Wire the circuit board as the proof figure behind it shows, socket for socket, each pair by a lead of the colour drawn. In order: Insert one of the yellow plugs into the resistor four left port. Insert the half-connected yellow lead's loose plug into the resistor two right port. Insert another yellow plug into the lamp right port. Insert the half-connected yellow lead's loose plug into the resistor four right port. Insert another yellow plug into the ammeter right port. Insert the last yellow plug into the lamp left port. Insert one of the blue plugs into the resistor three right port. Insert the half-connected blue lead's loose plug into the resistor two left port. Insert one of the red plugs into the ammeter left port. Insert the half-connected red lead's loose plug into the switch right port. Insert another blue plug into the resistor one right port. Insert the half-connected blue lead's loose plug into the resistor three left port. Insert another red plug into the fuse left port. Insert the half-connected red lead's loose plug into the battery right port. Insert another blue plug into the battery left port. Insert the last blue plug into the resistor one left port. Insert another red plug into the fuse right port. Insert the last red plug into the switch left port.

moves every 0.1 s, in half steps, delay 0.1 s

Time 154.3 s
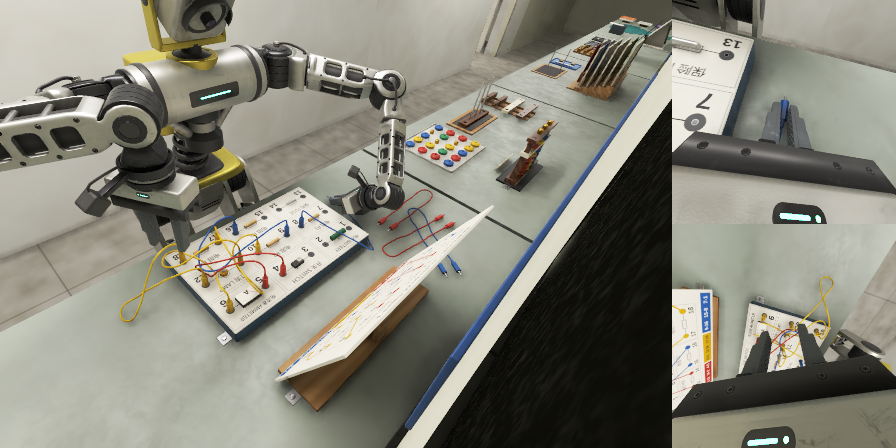C542 R444610350500600500402500521038e375569336 L515666459441557557569500572011e543590484

L500476498496504498500
L500448496492510496500
Re500498500 L498428488480526489500e501442514
L495424482470542487500e500436510
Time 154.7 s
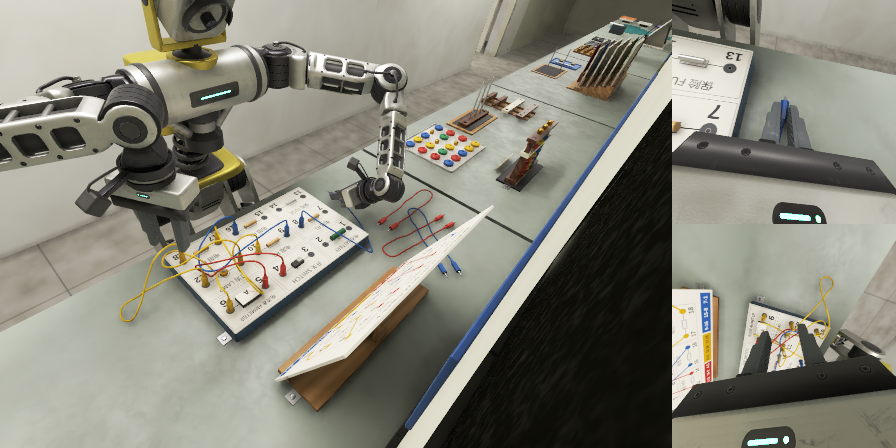C542 R444610350500600500402500521038e375569336 L515659458446561557573501568011e544587486

L491434476466552487500e498444506
L487450475466554491500e496456500
L485462473464554495500e494464496
L483468471464554499500
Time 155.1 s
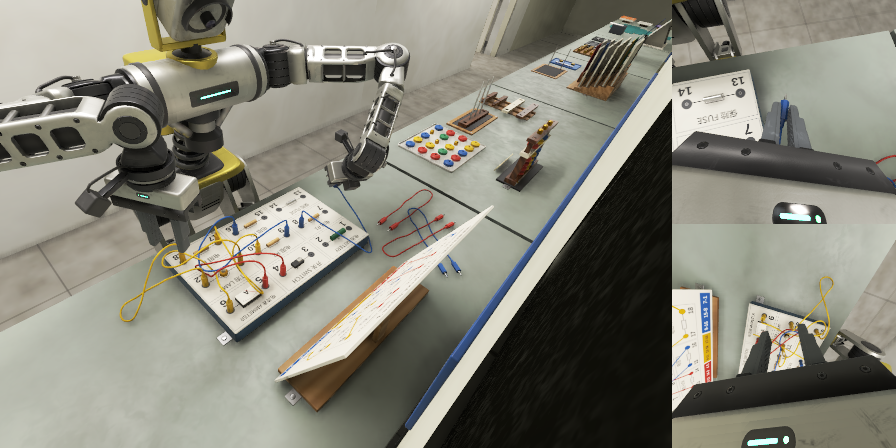C542 R444610350500600500402500521038e375569336 L513646453474580555594507534011e543575487

L481474473466556501500
L479478473466556503500
L475480471468556507500
L473480471470556511500
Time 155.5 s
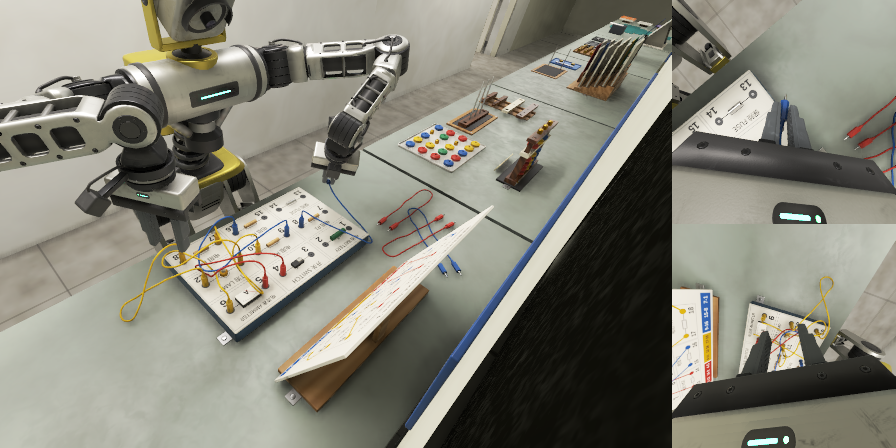C542 R444610350500600500402500521038e375569336 L509641447493592539599511491011e542570488

L471482471469556513500
L469484471469556515500e498492510
L467486473473558517500
L465486473475558519500
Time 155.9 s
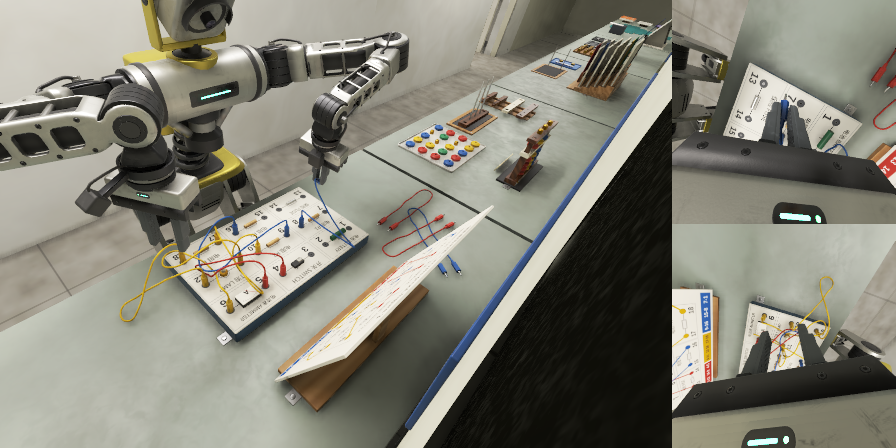C542 R444610350500600500402500521038e375569336 L502637441496598519584514448011e542569489

L463488473477558521500
L461488475477558523500
L457490476481558525500
L457492476483556527500
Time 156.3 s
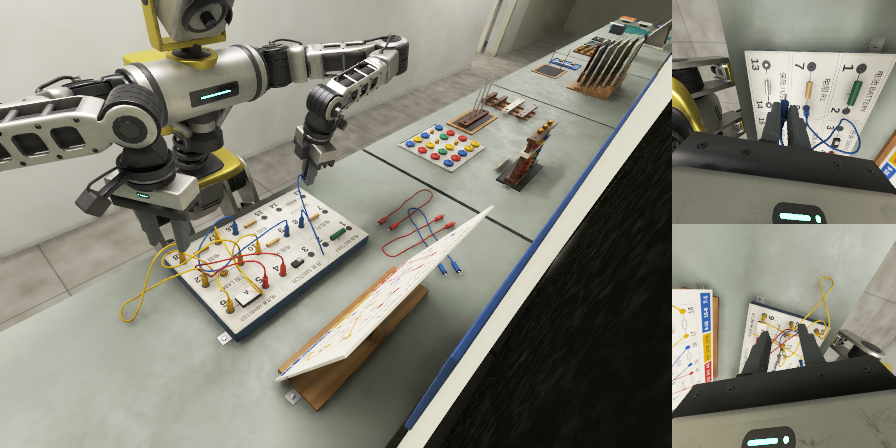C542 R444610350500600500402500521038e375569336 L494634435486599506552513416011e542571490

L457494476485558527500
L455496478487558530500e503520476
L451498480489558530500e499520462
L451500480491558532500e498526454
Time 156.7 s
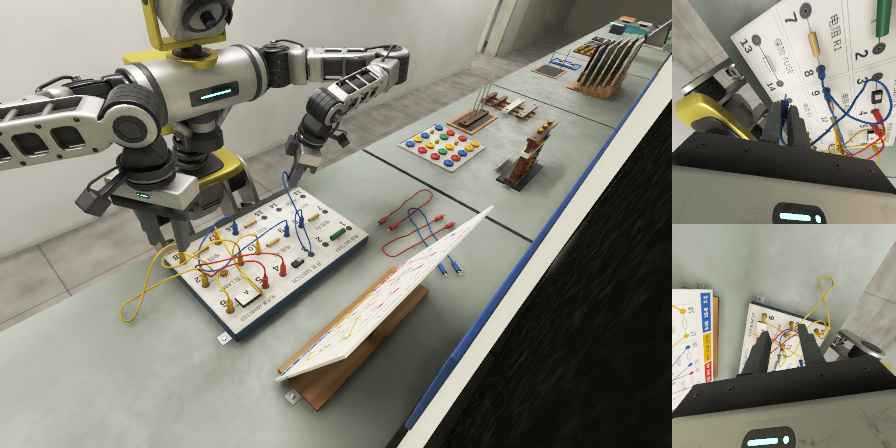C542 R444610350500600500402500521038e375569336 L484633430468594506510510401011e543575487

L449506482495558532500
L449516484497556532500
L454540486499550528500
L462562489499540522500
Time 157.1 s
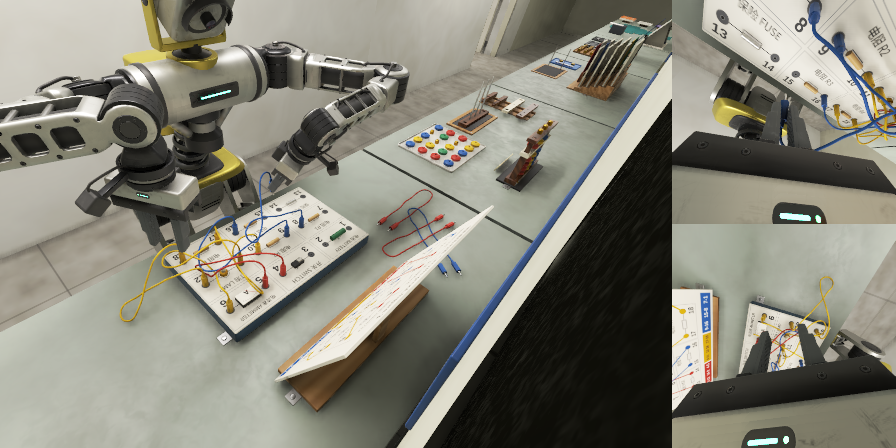C542 R444610350500600500402500521038e375569336 L473636426452585520467504406011e542582475

L478570493500522512500
L492562498
L500542500e498516500
L500522500e498504498
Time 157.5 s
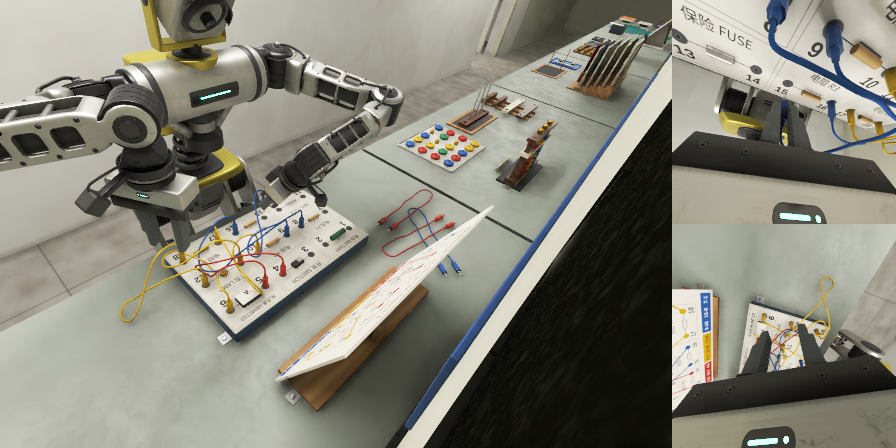C542 R444610350500600500402500521038e375569336 L469649425449581527454501411011e540594468

Le498498496
hold
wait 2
L500502500
L500504500
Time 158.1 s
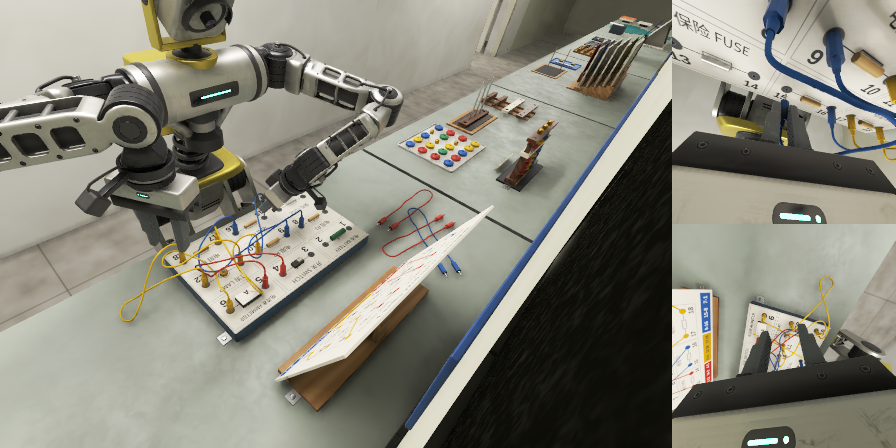C542 R444610350500600500402500521038e375569336 L469651425449582527454501411011e540594467

L500506502
L500508502
L500510500
L500512498
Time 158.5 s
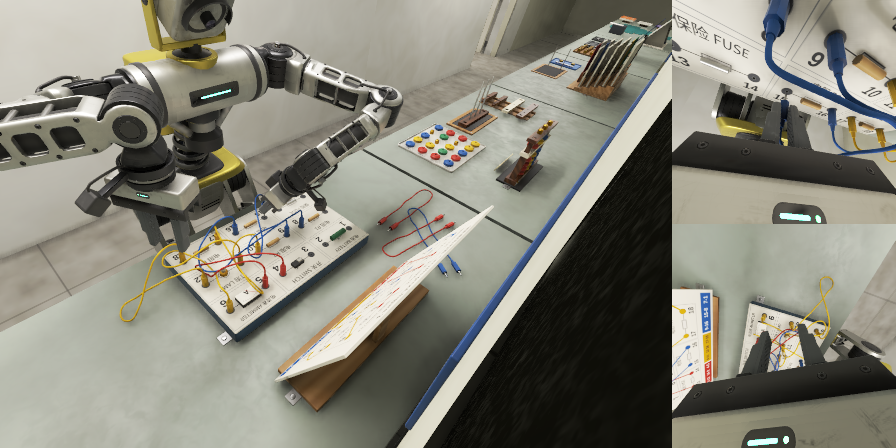C542 R444610350500600500402500521038e375569336 L469652425449582527454501411011e540595468

L500512500
L500510500
L500512500
L500514500
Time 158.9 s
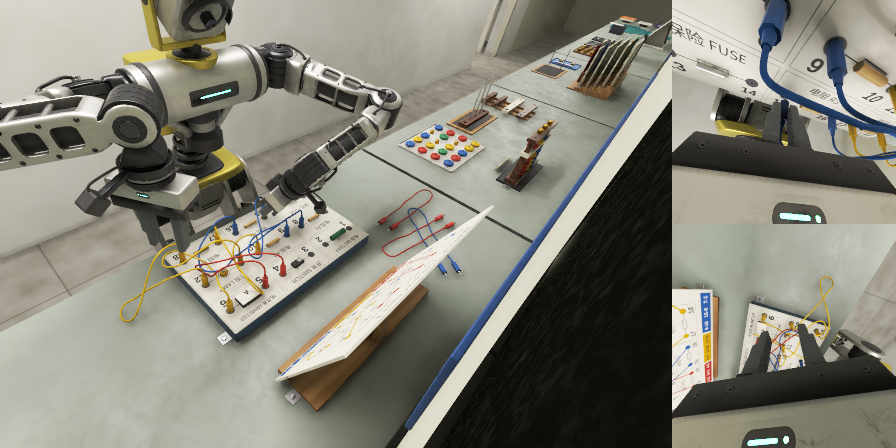C542 R444610350500600500402500521038e375569336 L469654425449582527454501411011e539596467

L500514500
L500516500
L500520500
L500520500
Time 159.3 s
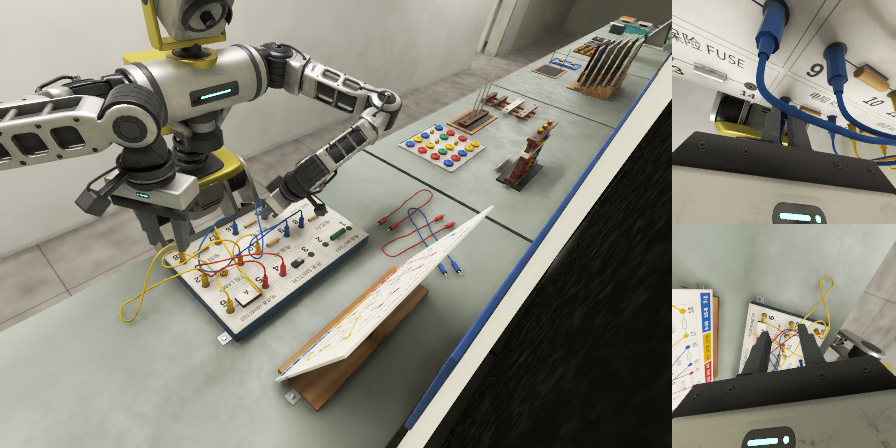C542 R444610350500600500402500521038e375569336 L469656425449581527454501411011e539597467

L500520500
L500524500498500498500
L500500500500500500500
L500500500500500498500
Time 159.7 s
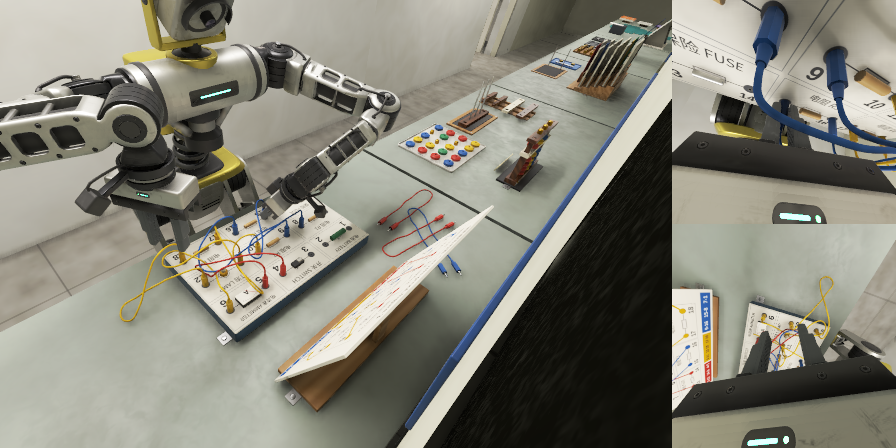C542 R444610350500600499402500521038e375569336 L469656425448581528453500412011e539598467

hold
hold
hold
hold
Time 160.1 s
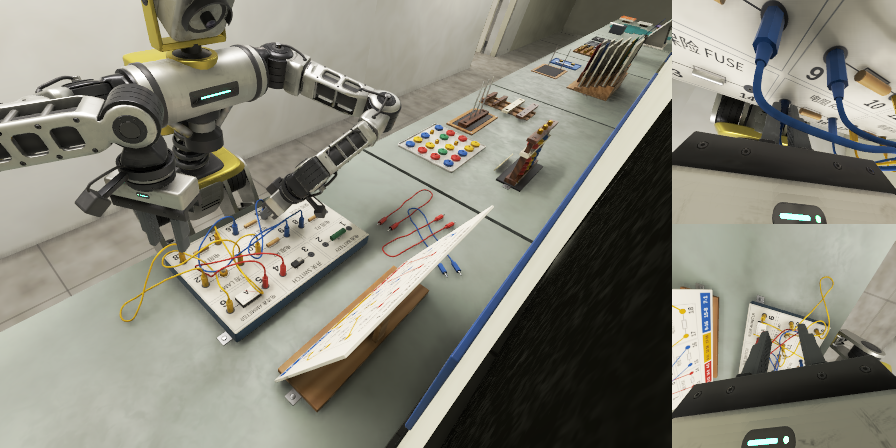C542 R444610350500600500402500521038e375569336 L469656425448581528453501412011e539598467

L500500500498500498514
hold
hold
hold
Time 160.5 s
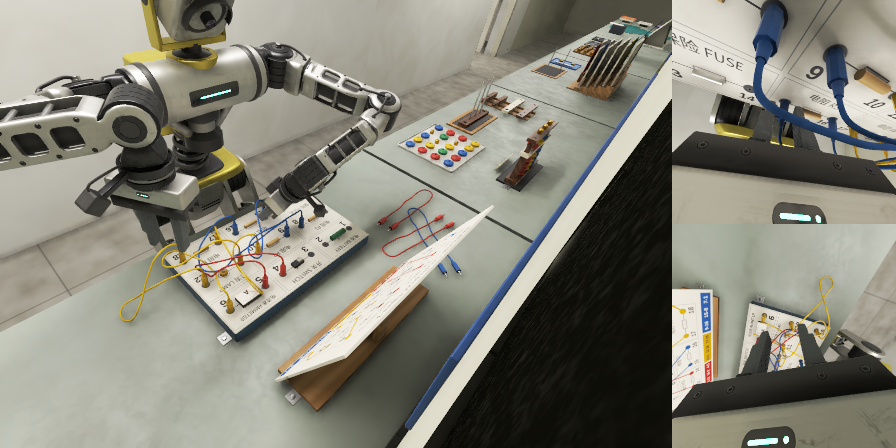C542 R444610350500600500402500521038e375569336 L469656425449582527453500412025e539598467

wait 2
L510478494
L520452491502496500500
L526430489510484500500
L526420491520470503500e509456516
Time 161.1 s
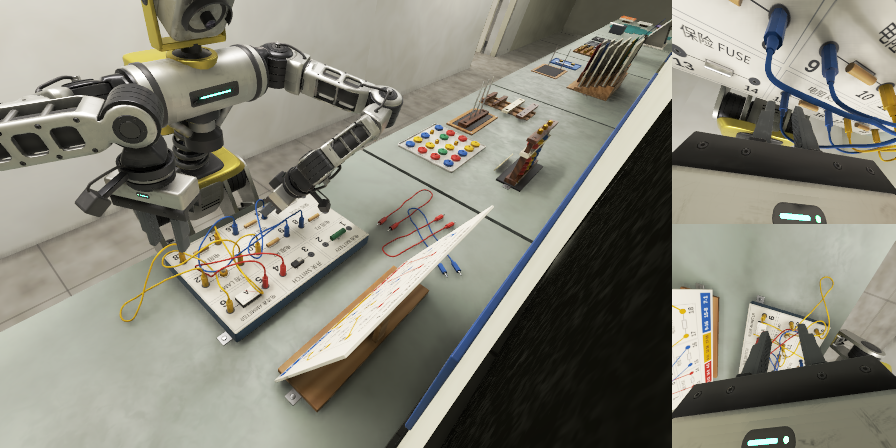C542 R444610350500600500402500521038e375569336 L472650424449581527456502410025e540595468

L522432495528456505500
L518454499534446507500
L518470501538442511500
L520476499538440513500
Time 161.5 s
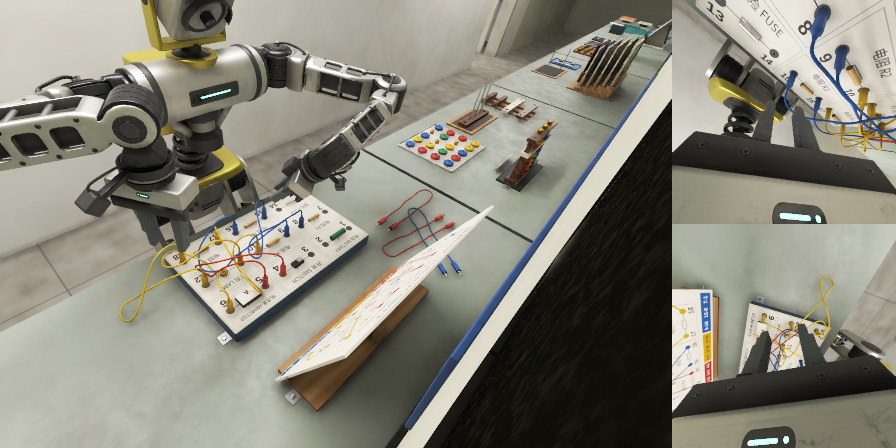C542 R444610350500600500402500521038e375569336 L477637423436573524488521403025e542589474

L522480499535440515500e506502552
L526484497533442517500e506496558
L532488497533442519500
L536490497535442519503
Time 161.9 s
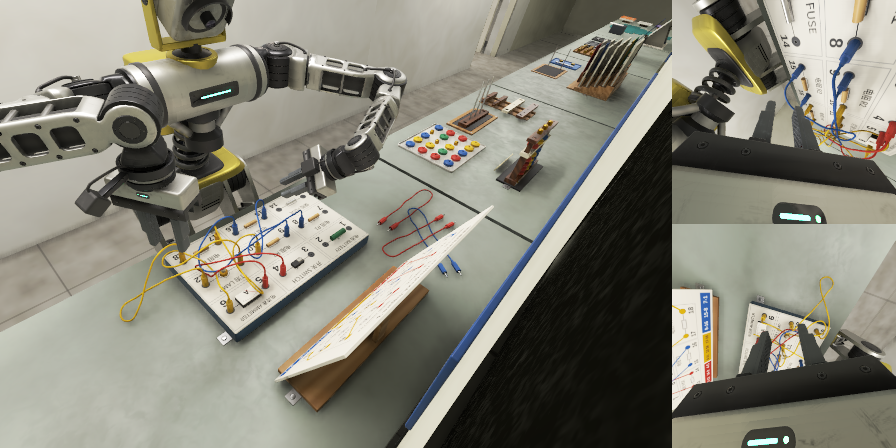C542 R444610350500600500402500521038e375569336 L482633423421560509525546415025e543589485

L538494499535442519500
L540498499535444521500
L544500500535444521500
L548500502535444523500e490494560
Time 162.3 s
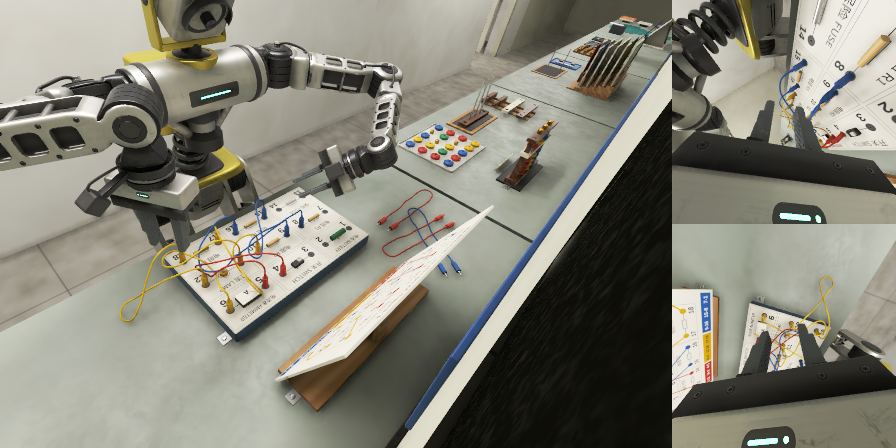C542 R444610350500600500402500521038e375569336 L491631422413548487546570446028e543590498

L550502504535444523500
L552506506535444523503
L554510508535446525500
L558510510535448525500
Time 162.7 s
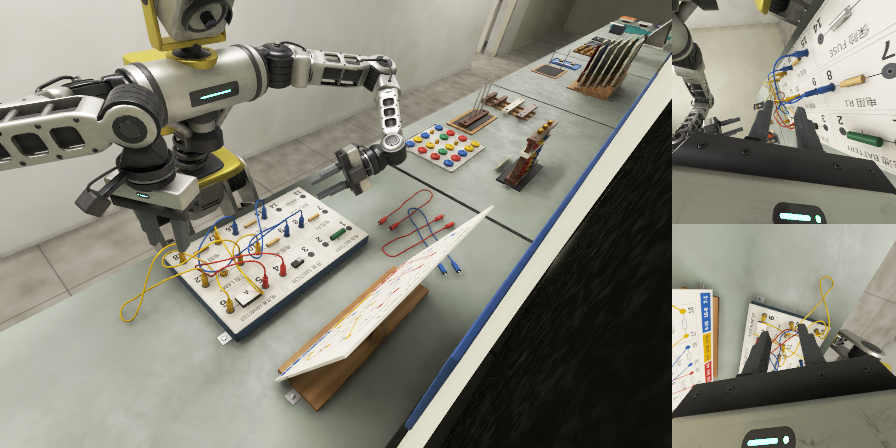C542 R444610350500600500402500521038e375569336 L501632423416539462546588488031e540590511

L560512510537448525500
L560514512537448527503
L561516516539448527500
L561518520539450529500
